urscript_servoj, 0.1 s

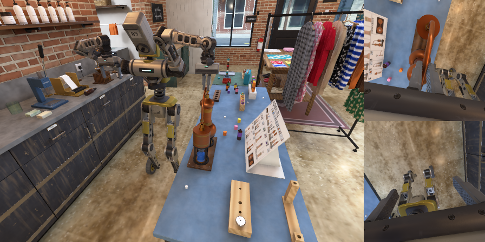R joints 133 41 -95 114 -50 99 -106, 315 -135 436, 0 0 -100, 0 -100 0, 110. L joints 141 -7 107 94 48 79 -73, 363 477 425, 16 0 -99, 5 -100 0, 10. Torso joints 453. Base. Camera 1222 641 751, -81 -29 -51, -31 95 -4
servoj([2.3268, 0.7192, -1.6497, 1.9860, -0.8787, 1.7209, -1.8423]) # right
rq_move(0) # right
servoj([2.4664, -0.1285, 1.8695, 1.6344, 0.8408, 1.3873, -1.2763]) # left
rq_move(231) # left
set_torso([0.453])
set_base([0.000, 0.000, 0.0000])

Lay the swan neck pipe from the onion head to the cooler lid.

servoj([2.4592, -0.1301, 1.8774, 1.6553, 0.8514, 1.3670, -1.2878]) # left
rq_move(255) # left
set_base([0.000, 0.000, 0.0001])
